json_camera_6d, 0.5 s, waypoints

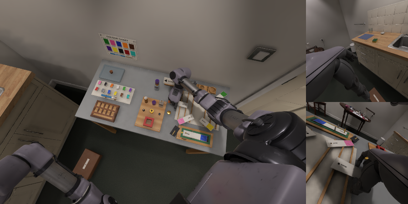R 166 6 943, 13 42 90, -49 82 -31, 20, tips 15 23 109, 23 71 110, 5 44 74, -11 40 66, -27 37 59. L -526 281 483, -38 16 91, 61 -70 38, 96, tips 15 12 123, 26 -105 124, 5 -106 125, -16 -106 122, -40 -102 103. Base. Camera 887, 0 -36 -93
{"right": {"position": [0.166, 0.006, 0.943], "rotation": [0.863, 0.401, -0.307, -0.489, 0.816, -0.309], "gripper": 0.020, "thumb": [0.015, 0.023, 0.109], "index": [0.023, 0.071, 0.110], "middle": [0.005, 0.044, 0.074], "ring": [-0.011, 0.040, 0.066], "little": [-0.027, 0.037, 0.059]}, "left": {"position": [-0.526, 0.281, 0.483], "rotation": [-0.695, -0.699, -0.167, 0.611, -0.697, 0.375], "gripper": 0.096, "thumb": [0.015, 0.012, 0.123], "index": [0.026, -0.105, 0.124], "middle": [0.005, -0.106, 0.125], "ring": [-0.016, -0.106, 0.122], "little": [-0.040, -0.102, 0.103]}, "base": [0.000, 0.000, 0.000]}

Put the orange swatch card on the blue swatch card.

{"right": {"position": [0.166, 0.006, 0.943], "rotation": [0.863, 0.401, -0.307, -0.489, 0.816, -0.309], "gripper": 0.014, "thumb": [0.016, 0.025, 0.107], "index": [0.023, 0.065, 0.108], "middle": [0.005, 0.044, 0.072], "ring": [-0.011, 0.040, 0.063], "little": [-0.027, 0.037, 0.058]}, "left": {"position": [-0.526, 0.281, 0.483], "rotation": [-0.695, -0.700, -0.167, 0.611, -0.697, 0.376], "gripper": 0.096, "thumb": [0.015, 0.012, 0.123], "index": [0.026, -0.105, 0.124], "middle": [0.005, -0.106, 0.125], "ring": [-0.016, -0.106, 0.122], "little": [-0.040, -0.102, 0.103]}, "base": [0.000, 0.000, 0.000]}
